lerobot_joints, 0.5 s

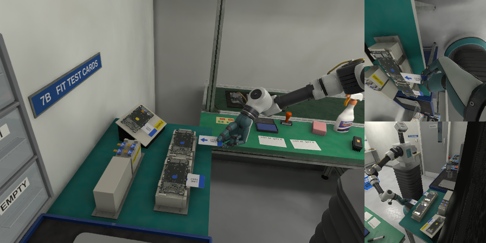R joints -31 69 77 -44 45 -99, 379 -444 75, 70 70 -14, -10 -10 -99, 0, tips 15 41 124, 24 51 125, 5 52 125, -10 43 56, -22 42 51. Torso joints 418. Base. Camera 441 309 594, 9 -85 -51, -99 -13 4
{"j1.pos": -31.0, "j2.pos": 69.1, "j3.pos": 77.5, "j4.pos": -44.5, "j5.pos": 45.4, "j6.pos": -99.0, "grip.pos": 0, "thumb_x.pos": 14.6, "thumb_y.pos": 40.7, "thumb_z.pos": 123.9, "index_x.pos": 23.9, "index_y.pos": 51.1, "index_z.pos": 125.0, "middle_x.pos": 5.2, "middle_y.pos": 51.7, "middle_z.pos": 125.0, "ring_x.pos": -9.7, "ring_y.pos": 42.6, "ring_z.pos": 56.4, "little_x.pos": -21.8, "little_y.pos": 41.7, "little_z.pos": 51.1, "t1.pos": 417.8, "forward.pos": 0.0, "left.pos": 0.0, "turn_left.pos": 0.0}

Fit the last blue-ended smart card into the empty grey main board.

{"j1.pos": -13.7, "j2.pos": 59.9, "j3.pos": 65.0, "j4.pos": -61.8, "j5.pos": 63.5, "j6.pos": -95.6, "grip.pos": 0, "thumb_x.pos": 15.9, "thumb_y.pos": 56.0, "thumb_z.pos": 117.9, "index_x.pos": 21.6, "index_y.pos": 42.9, "index_z.pos": 121.4, "middle_x.pos": 5.0, "middle_y.pos": 44.1, "middle_z.pos": 121.2, "ring_x.pos": -9.8, "ring_y.pos": 41.9, "ring_z.pos": 56.6, "little_x.pos": -21.2, "little_y.pos": 40.9, "little_z.pos": 51.9, "t1.pos": 417.8, "forward.pos": -0.1, "left.pos": -0.2, "turn_left.pos": 0.0}
